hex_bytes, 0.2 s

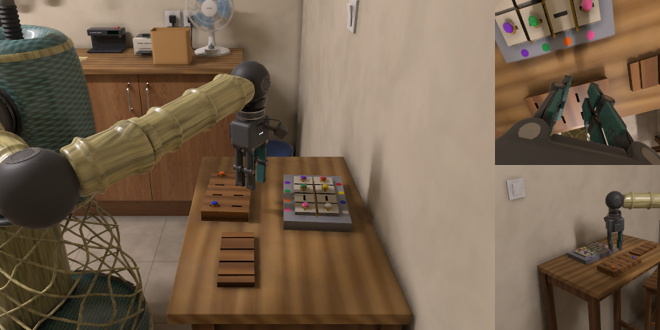R 6 487 914, 1 100 0, -57 1 -82, 30. Camera 571, 0 45 89, 100 0 0

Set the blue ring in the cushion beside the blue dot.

7239648127FE8004C6BA3
